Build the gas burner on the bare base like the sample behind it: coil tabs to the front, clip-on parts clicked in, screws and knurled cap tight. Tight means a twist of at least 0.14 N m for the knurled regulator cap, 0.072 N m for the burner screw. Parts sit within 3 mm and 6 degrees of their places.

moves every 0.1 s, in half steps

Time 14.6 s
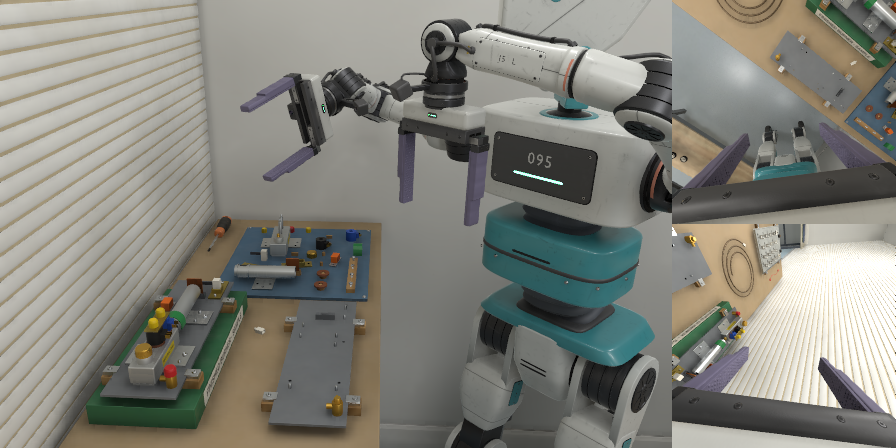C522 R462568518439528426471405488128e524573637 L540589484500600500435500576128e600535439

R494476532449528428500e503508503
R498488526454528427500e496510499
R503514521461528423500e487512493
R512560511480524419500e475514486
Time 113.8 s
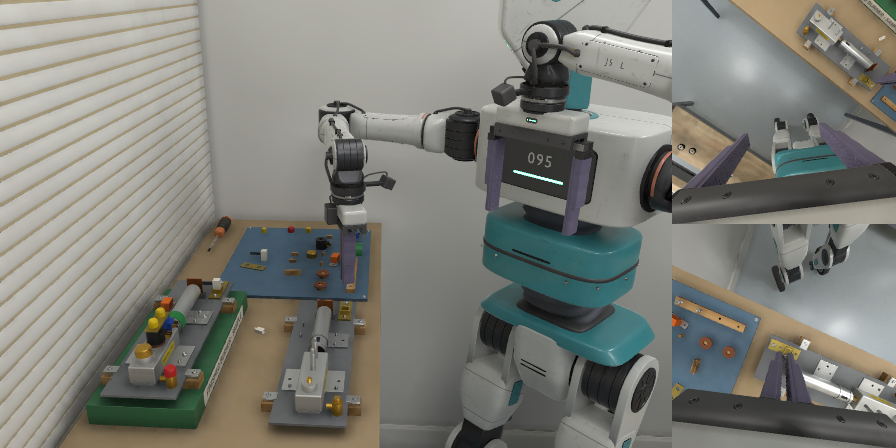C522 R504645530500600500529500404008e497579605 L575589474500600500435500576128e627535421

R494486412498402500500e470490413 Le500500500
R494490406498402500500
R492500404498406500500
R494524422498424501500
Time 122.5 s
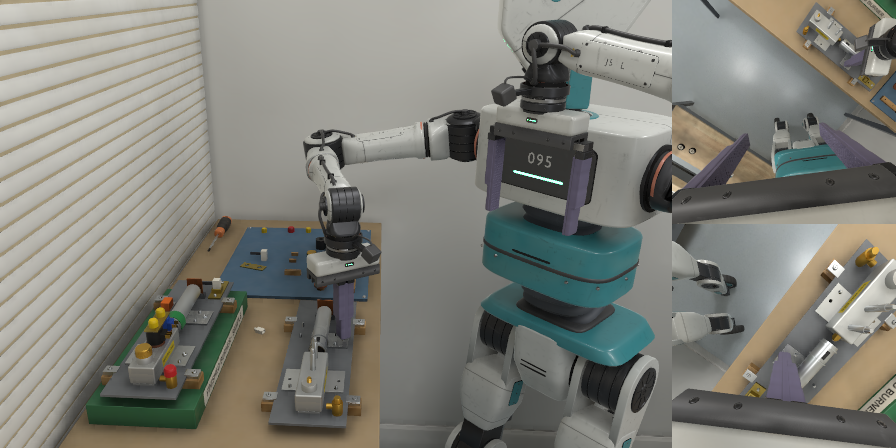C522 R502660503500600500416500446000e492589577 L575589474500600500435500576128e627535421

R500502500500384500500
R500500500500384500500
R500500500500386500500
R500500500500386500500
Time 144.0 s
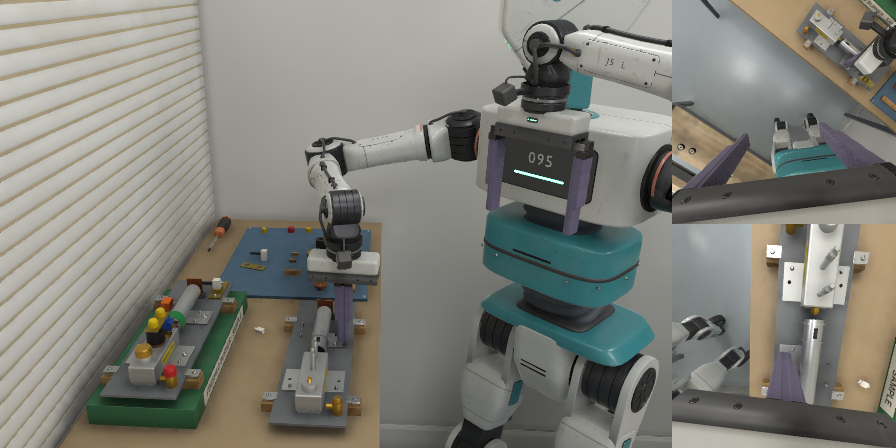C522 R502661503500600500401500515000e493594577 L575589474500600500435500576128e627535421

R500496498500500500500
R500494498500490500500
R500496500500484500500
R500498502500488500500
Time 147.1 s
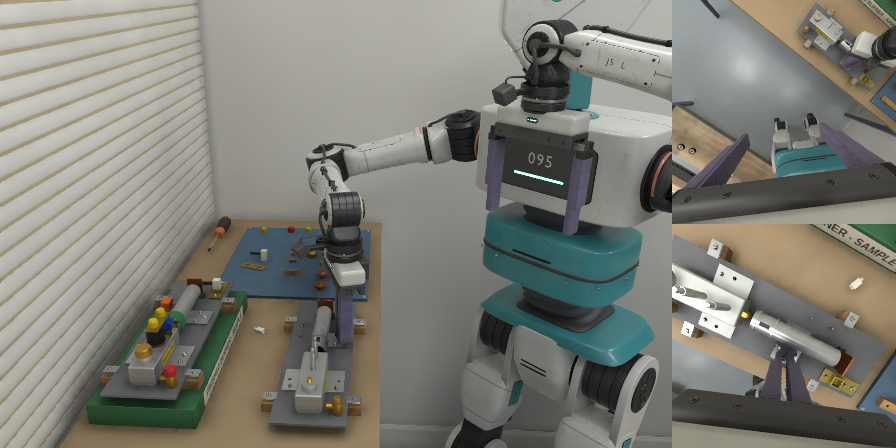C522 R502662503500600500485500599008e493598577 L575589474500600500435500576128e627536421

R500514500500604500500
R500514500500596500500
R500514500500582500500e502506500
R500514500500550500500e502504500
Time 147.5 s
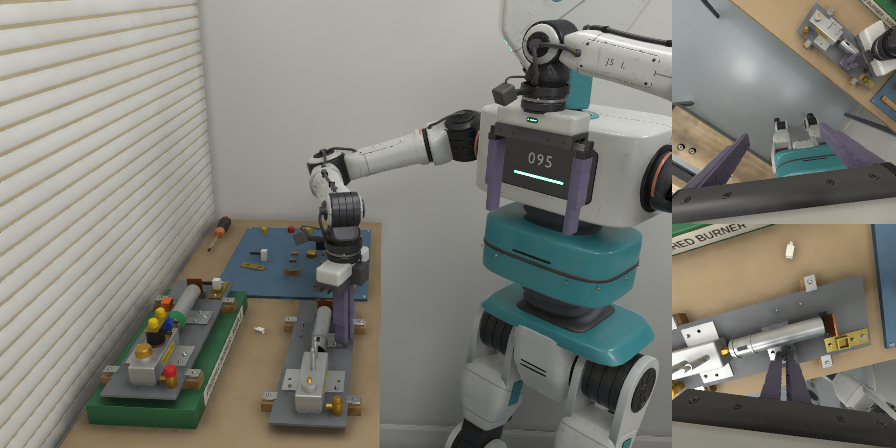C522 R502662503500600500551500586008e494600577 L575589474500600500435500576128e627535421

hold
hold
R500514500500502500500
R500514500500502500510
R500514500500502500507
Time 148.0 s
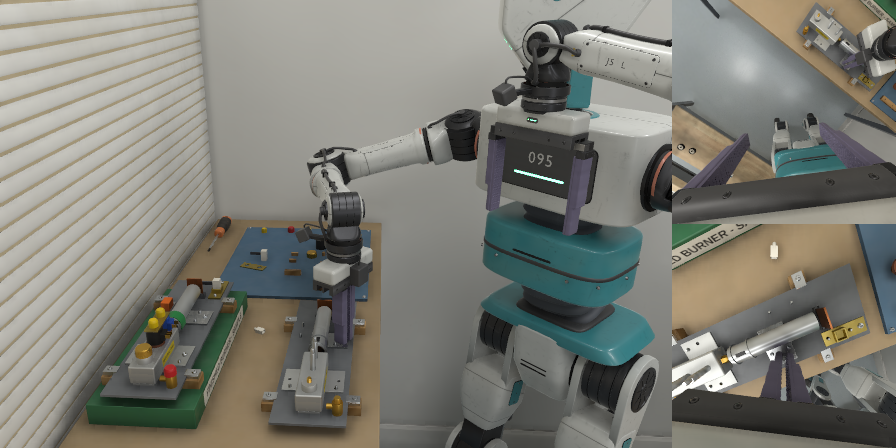C522 R502662503500600500558500581007e494600577 L575589474500600500435500576128e627535421

hold
hold
R499514498500500500500
hold
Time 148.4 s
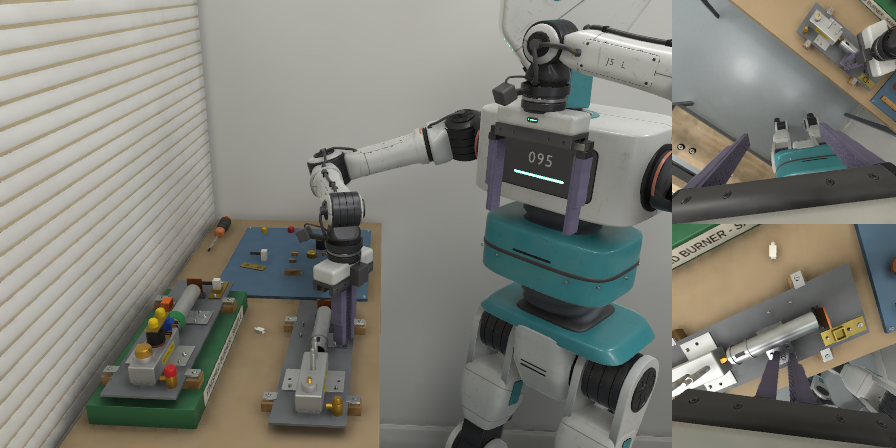C522 R502662503500600500558500581014e494600577 L575589474500600500435500576128e627535421

hold
hold
hold
R500492500
R500470502500498500500
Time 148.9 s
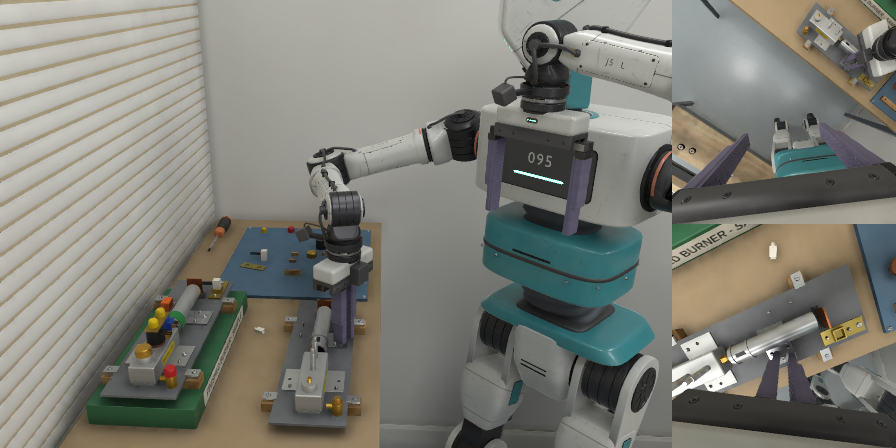C522 R502661503500600500558500581014e494600577 L575589474500600500435500576128e627535421

R499440512500490500500
R504428536500478500500
R505446573500458500500
R507472607500442500500
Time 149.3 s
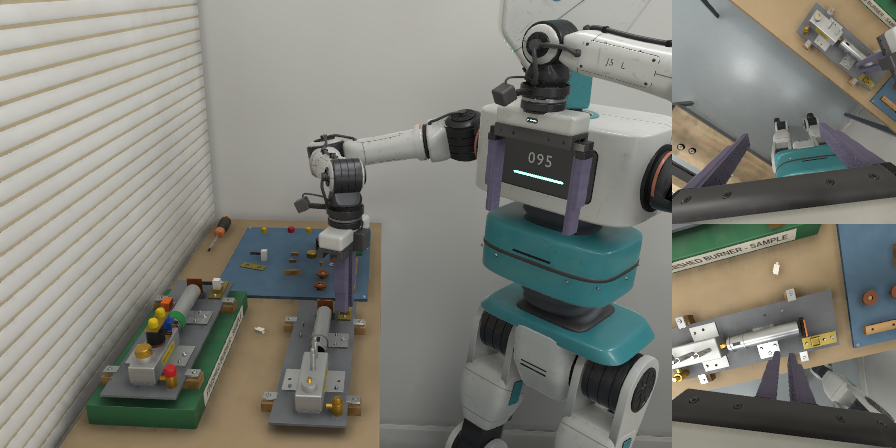C522 R503648514500600500538500593014e493594585 L575589474500600500435500576128e627535421

R509490624500430500500
R511498626502424499500
R509502626502420499500
R509506626502416499500
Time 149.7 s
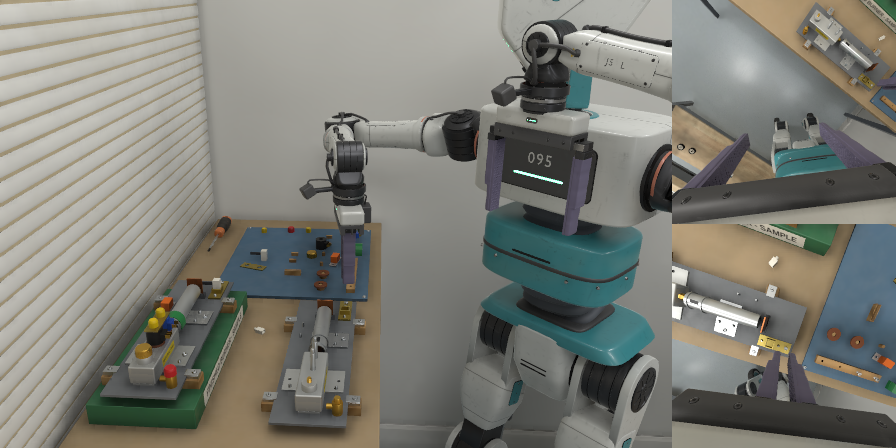C522 R505648541500600499481500598014e502587613 L575589474500600500435500576128e627535421

R509506626502416500500
R509506624502418500500
R509508624502420499500e617428596
R508510621502424499500e625434579
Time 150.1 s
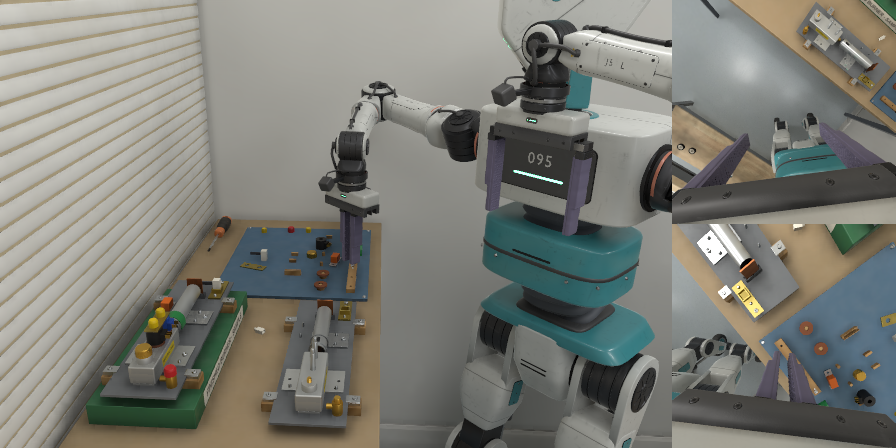C522 R507650568500600500429500570014e525572637 L575589474500600500435500576128e627535421

R507514609500436500500e616446555
R505520590500450500500e593462534
R504528561502464500500e552476515
R501530537502476500500
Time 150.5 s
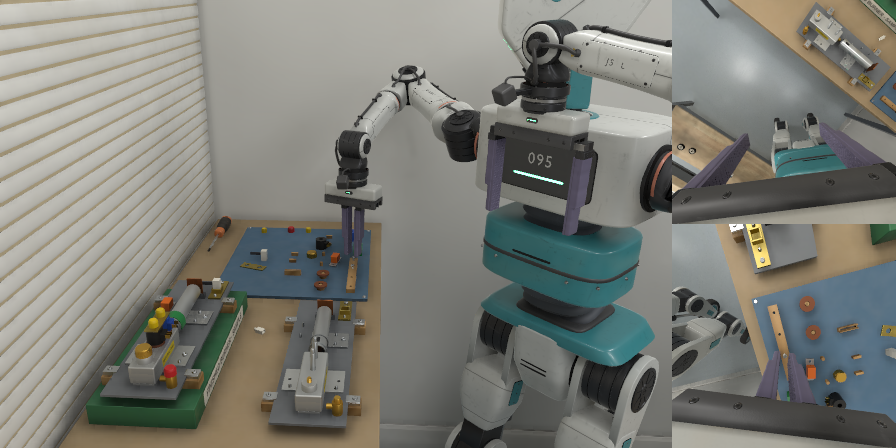C522 R508655585500600499409500542014e545563646 L575589474500600500435500576128e627536421

R500526518
R499520506502496500500
R500514498
R500506498
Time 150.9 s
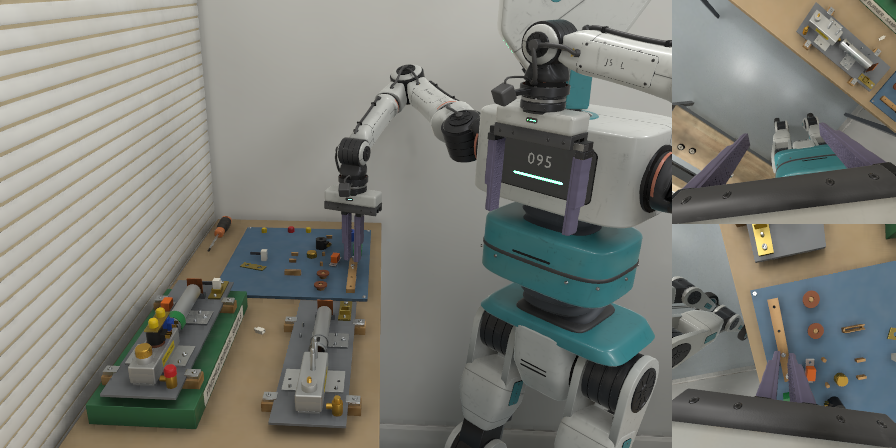C522 R508658586500600500408500539014e544562646 L575589474500600500435500576128e627536421

R500502500
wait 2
R502508500
R502516499
R500520498
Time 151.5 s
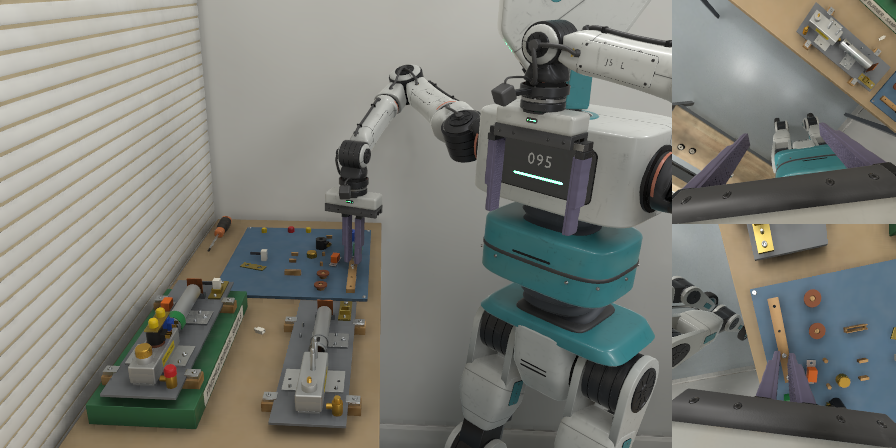C522 R508660586500600500408500539014e543562645 L575589474500600500435500576128e627536421

R498516500
R500512502
R500508500
hold
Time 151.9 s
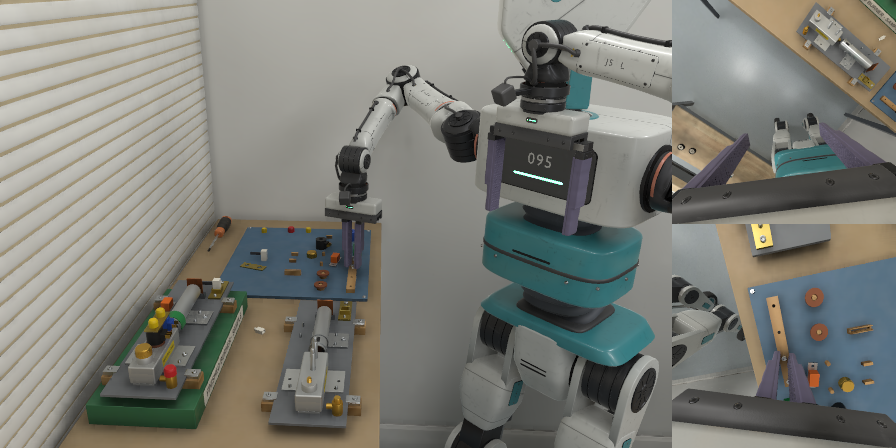C522 R508663586500600500408500539014e542563645 L575589474500600500435500576128e627536421

hold
hold
R500500500500502500485
hold
hold
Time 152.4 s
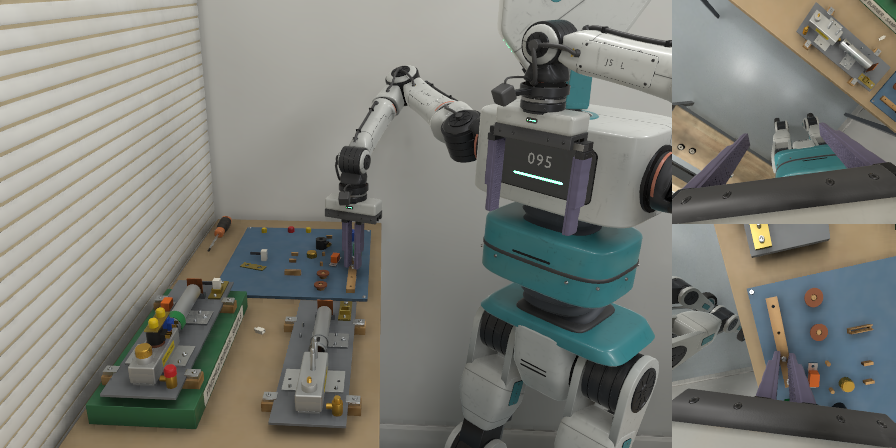C522 R508663586500600500408500540008e542563645 L575589474500600500435500576128e627536421

hold
hold
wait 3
R500478500
R500454498500498500500
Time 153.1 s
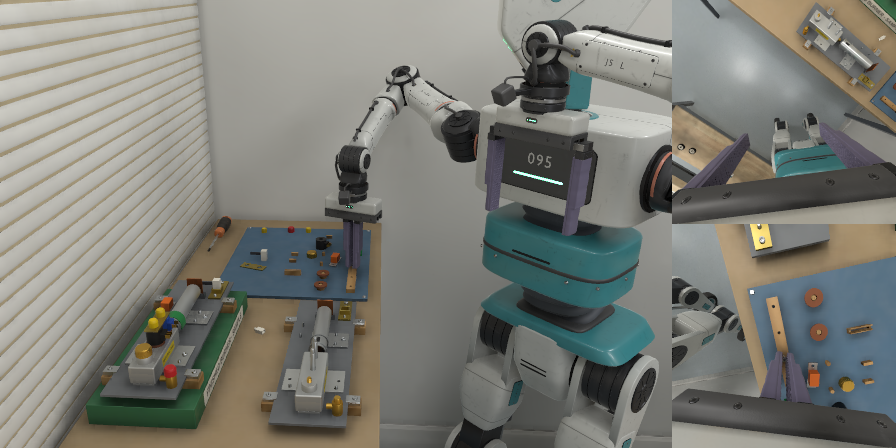C522 R508661586500600500408500540007e543562645 L575589474500600500435500576128e627536421

R500432490500488500500
R499422471500476500500e498510500
R494440431500450498500e442534486
R491466393500424498500e384558460
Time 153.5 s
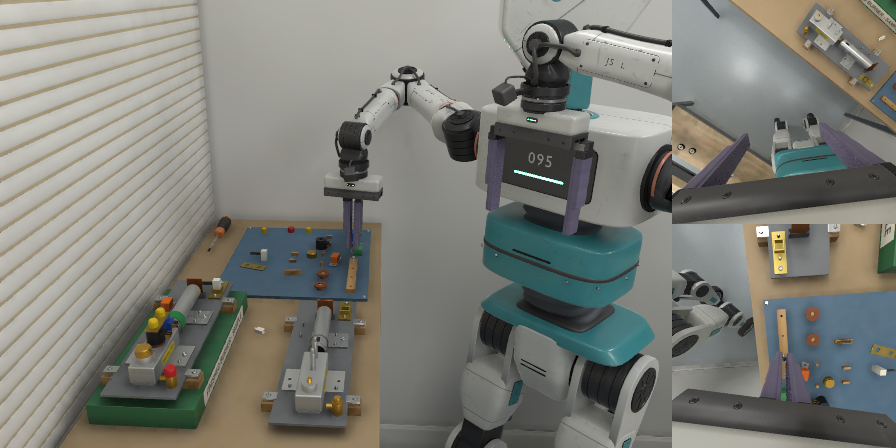C522 R508647579500600500402500521007e540565645 L575589474500600500435500576128e627535421

R491484374500408498500
R489490372500404500500
R492496377498402500500
R493498383498402500500
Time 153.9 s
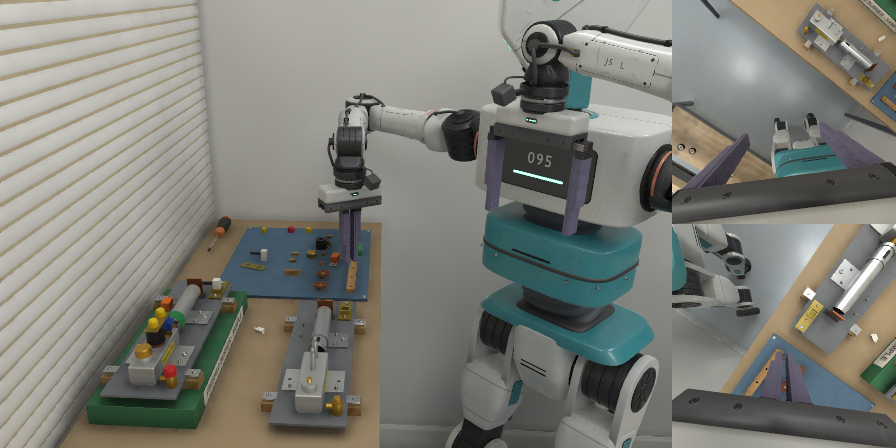C522 R506644552501600501413501452007e511580626 L575589474500600500435500576128e627535421

R493500385498400501500
R492500387498400501500
R492498389498400501500e450530383
R494498389498402501500e462520386
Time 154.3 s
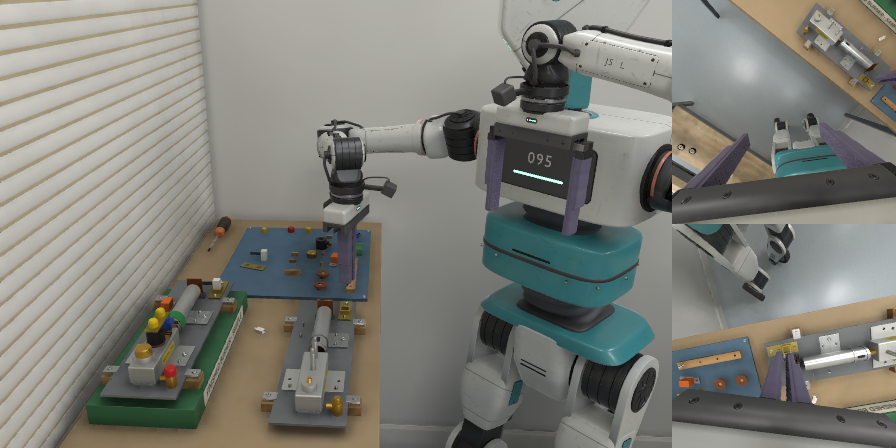C522 R504644528501600501469501405007e497590601 L575589474500600500435500576128e627535421

R494500389498402501500e472514386
R492502387498400500500
R491500385498400500500
R492502381498400501500
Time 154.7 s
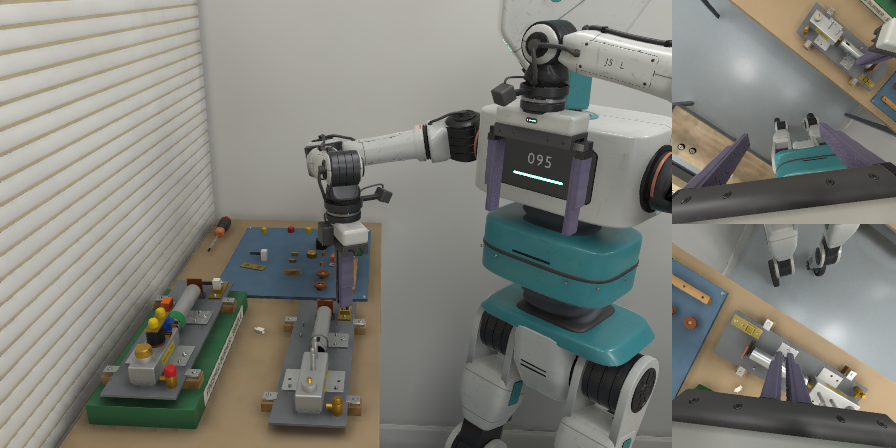C522 R502644503501600501542500409007e492592575 L575589474500600500435500576128e627536421

R492508377498402501500
R491512374498408501500
R492520389498422501500
R492530414498438501500
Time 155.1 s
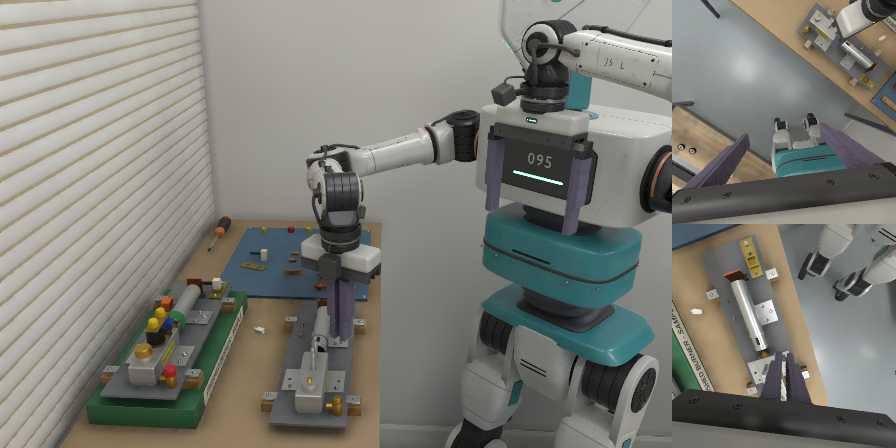C522 R501647477500600502589500455007e496591550 L575589474500600500435500576128e627535421

R494538449496462501500
R496542481496484501500
R499536498498496500500
R500524502
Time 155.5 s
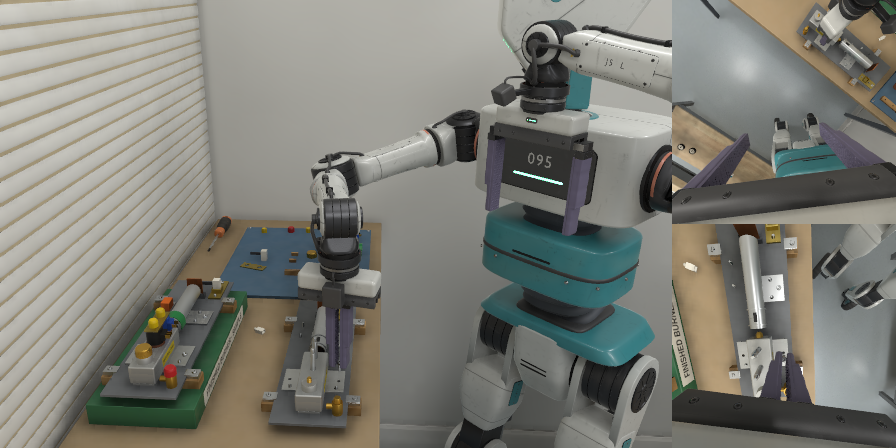C522 R500654471500600500596500472008e498594545 L575589474500600500435500576128e627536421

R500512500
R500506500
R500504500
hold
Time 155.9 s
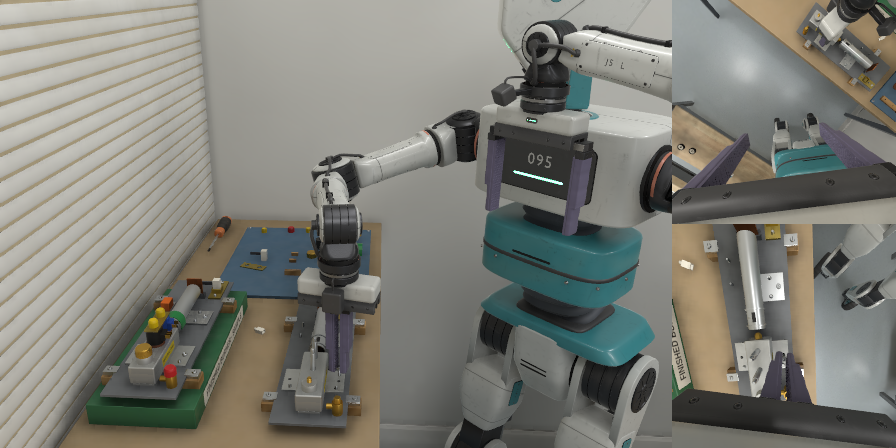C522 R500656471500600500596500472008e498595545 L575589474500600500435500576128e627536421

hold
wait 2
R498504500
R497510497
R499510498
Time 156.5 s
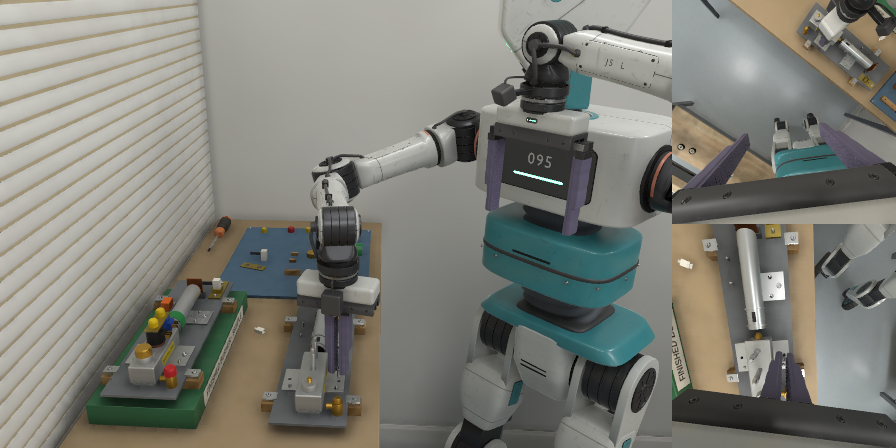C522 R500657470500600500596500472008e498596545 L575589474500600500435500576128e627536421

R500508500
R502508500
R500510500
R500514502
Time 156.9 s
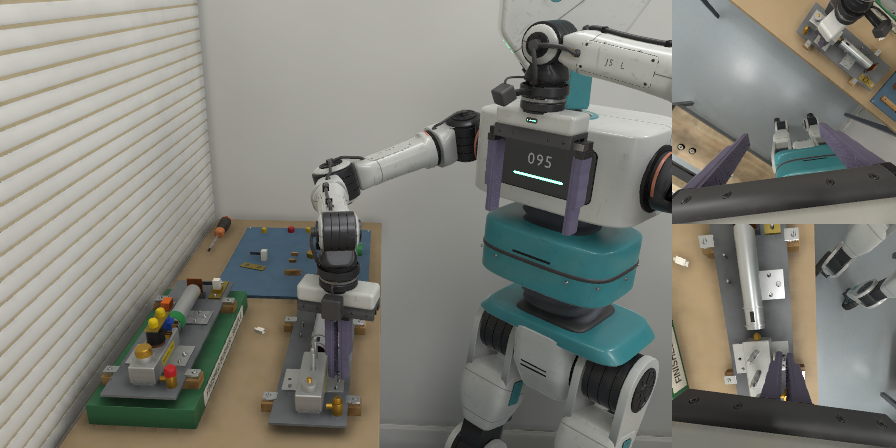C522 R500659470500600500596500472008e499596545 L575589474500600500435500576128e627536421

R501516502
R501512502
R500508500
hold
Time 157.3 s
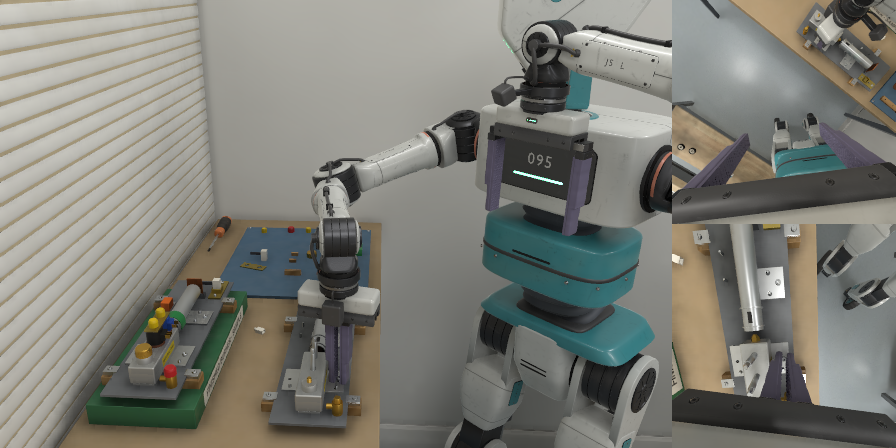C522 R500662470500600500596500472008e499598546 L575589474500600500435500576128e627536421

hold
R500502502500538500500e500498502
R502502500500578500500
R502502500500602500500
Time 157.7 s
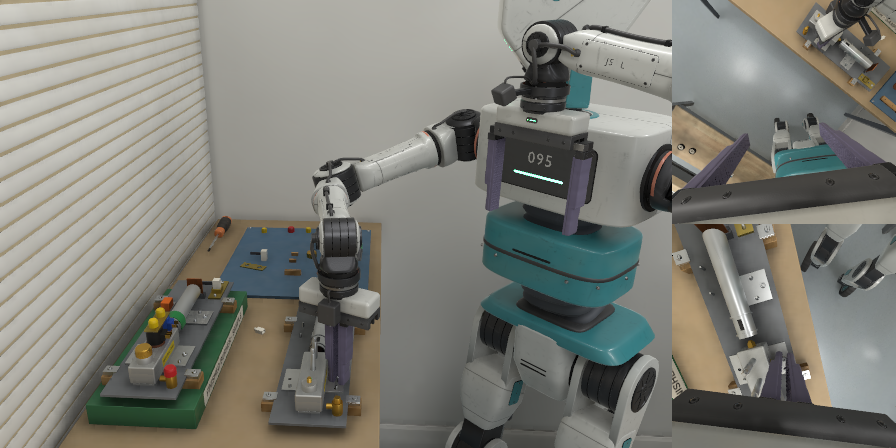C522 R500662470500600500584500446008e499598546 L575589474500600500435500576128e627535421

R502502500500612500500
R502504500500616500500
R502504499500616500500
R502502499500608500500e504512499
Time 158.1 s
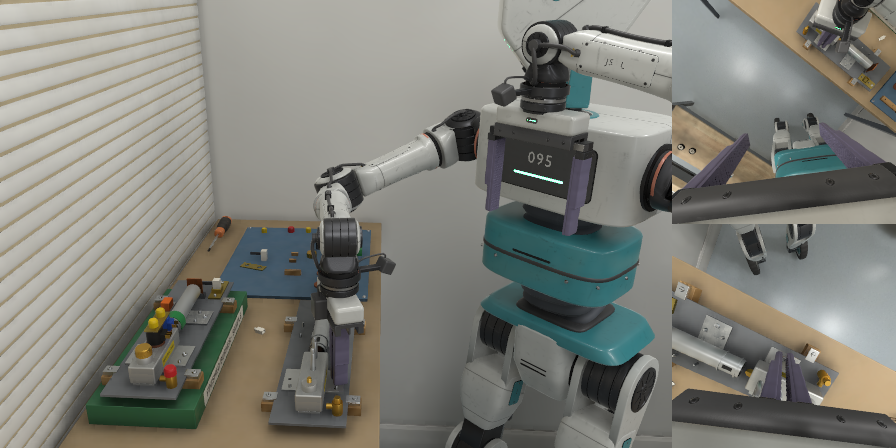C522 R500662470500600500515500401007e500601545 L575589474500600500435500576128e627535421

R502502499500590500500
R502502499500554500500
hold
hold
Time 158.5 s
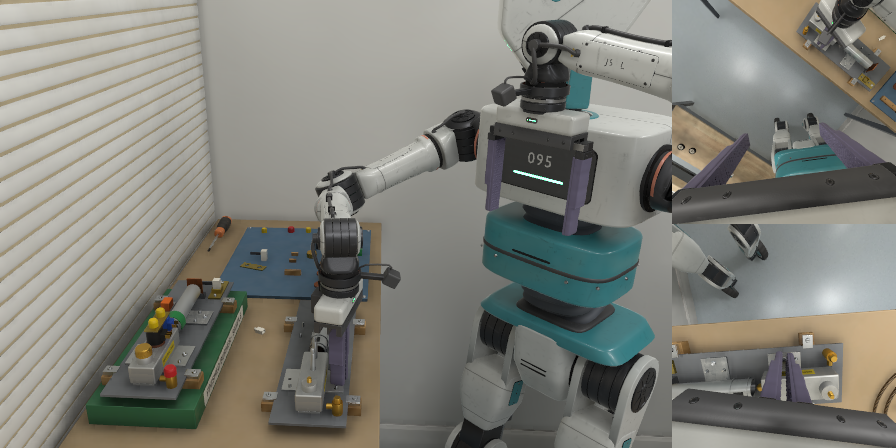C522 R500662470499600500472500404008e501602545 L575589474500600500435500576128e627535421

hold
R502502499499500498510
R502502499499500498507
R502502499500498500500
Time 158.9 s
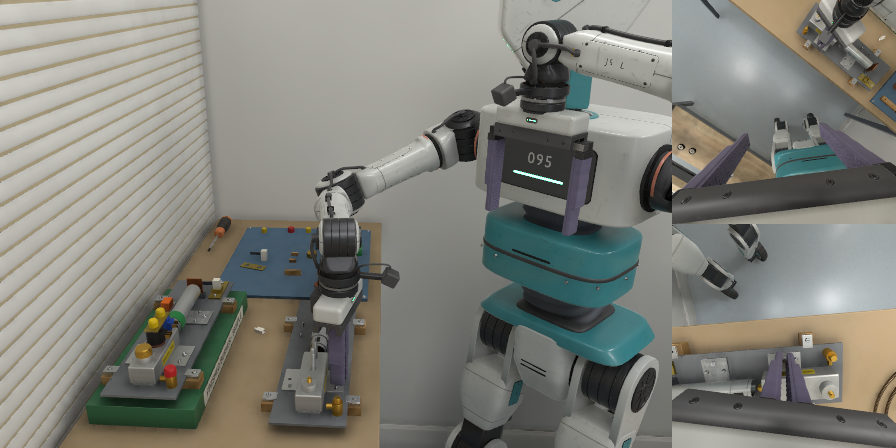C522 R500662470500600500471500404008e500603545 L575589474500600500435500576128e627535421

hold
hold
R499502496
R499496498
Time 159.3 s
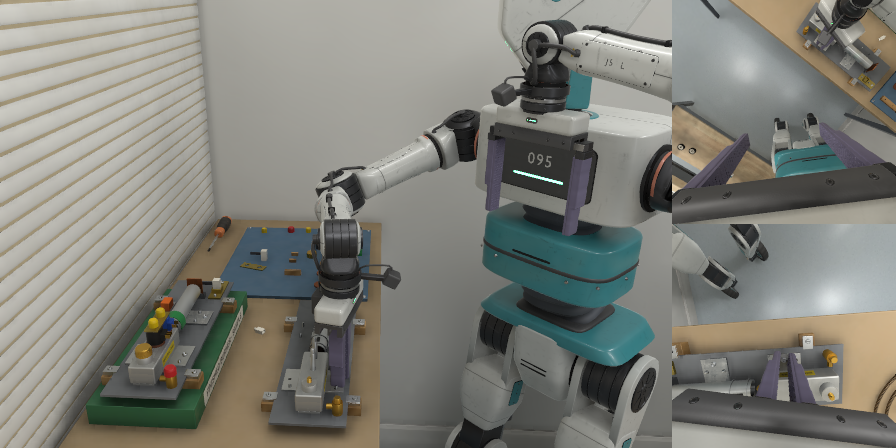C522 R501662470500600500472500404014e501603545 L575589474500600500435500576128e627535421

R496486499
R496482499
hold
hold
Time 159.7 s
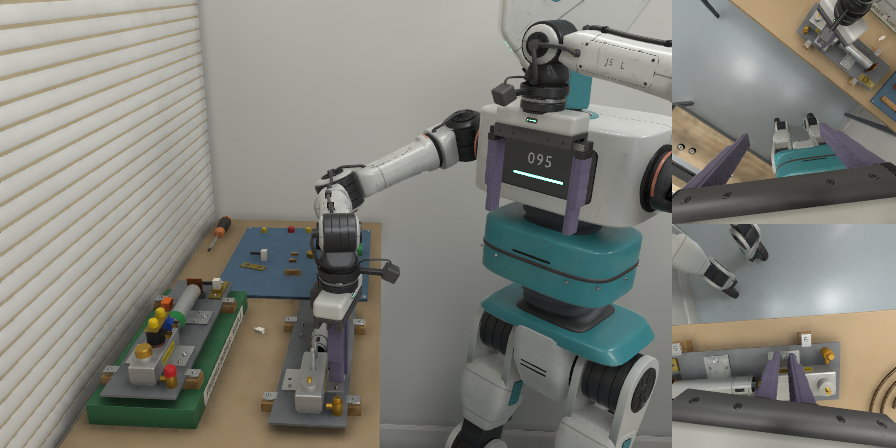C522 R500660470500600500472500404015e500601545 L575589474500600500435500576128e627535421

hold
R500500500500500500485
hold
hold
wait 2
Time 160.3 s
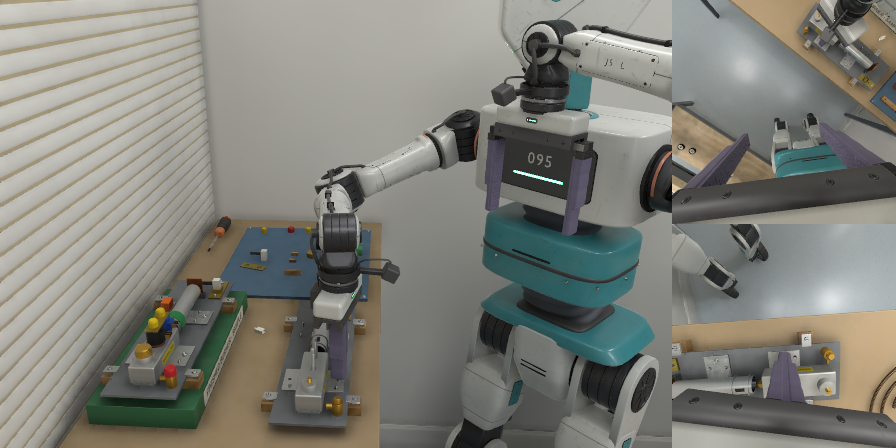C522 R500660470500600500472500404000e500601545 L575589474500600500435500576128e627535421

hold
R500500500500480500500
R500500500500446500500
R500500502500416500500
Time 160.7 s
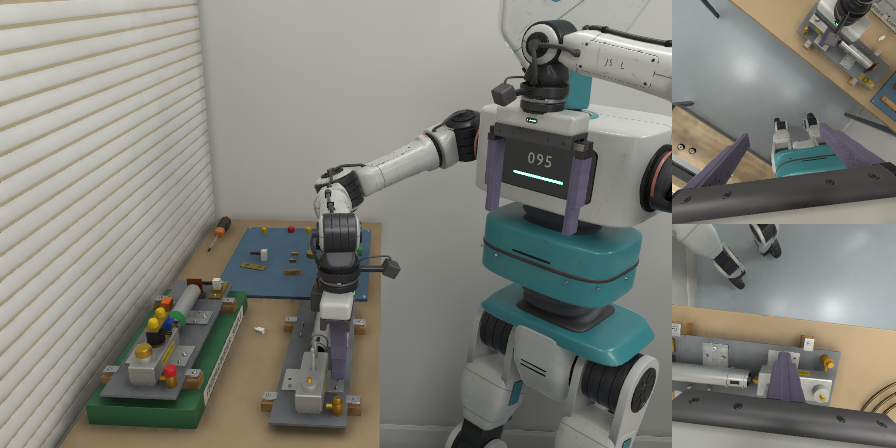C522 R500660470500600500499500400000e500601545 L575589474500600500435500576128e627535421

R500500502500396500500
R500500500500388500500
R500502498500388500500e494480499
R500502500500392498500
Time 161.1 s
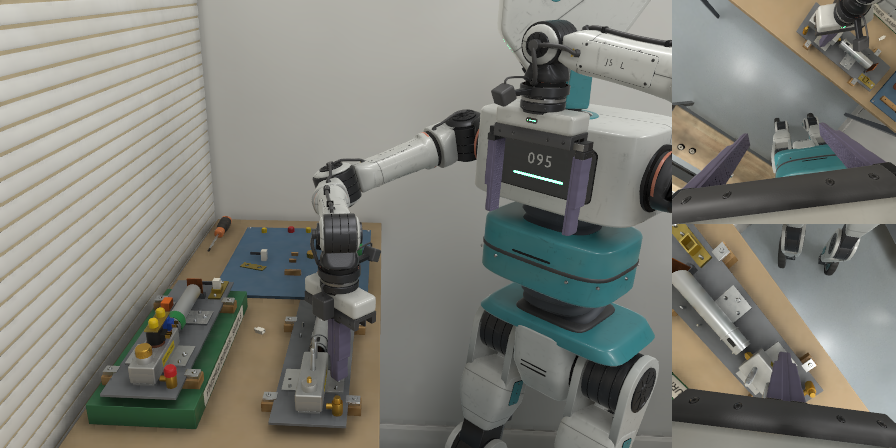C522 R500660470500600500572500431000e499598545 L575589474500600500435500576128e627535421

R498500500500402500500
R500506500500432500500
R500514500
R500516500500518500500
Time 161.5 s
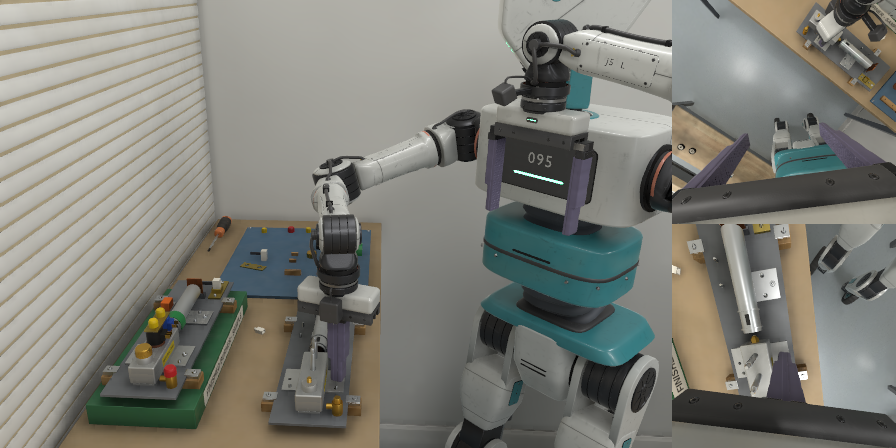C522 R500660470500600500593500463000e499597545 L575589474500600500435500576128e627535421

R500516500500560500500
R500516500500590498500
R500516500500608498500
R500516500500616500500
